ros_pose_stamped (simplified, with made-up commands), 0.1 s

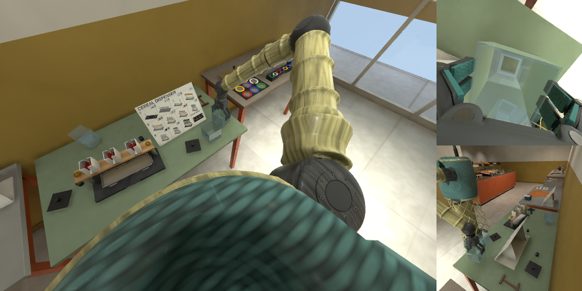R 732 -492 856, 1 0 -100, -96 -28 -1, 112. Base. Head -34 57. Camera 108 -41 1637, 45 -30 -84, -56 -83 0
pose: {position: {x: 0.7324, y: -0.4918, z: 0.8563}, orientation: {x: -0.801, y: 0.598, z: -0.005, w: 0.001}}
gripper: {position: 0.1117}
base: {forward: 0.0000, left: 0.0000, turn_left: 0.000}
head: {pan: -0.599, tilt: 0.999}

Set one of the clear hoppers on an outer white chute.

pose: {position: {x: 0.7326, y: -0.4910, z: 0.8556}, orientation: {x: -0.801, y: 0.598, z: -0.005, w: 0.001}}
gripper: {position: 0.0957}
base: {forward: 0.0002, left: 0.0000, turn_left: 0.000}
head: {pan: -0.597, tilt: 0.999}
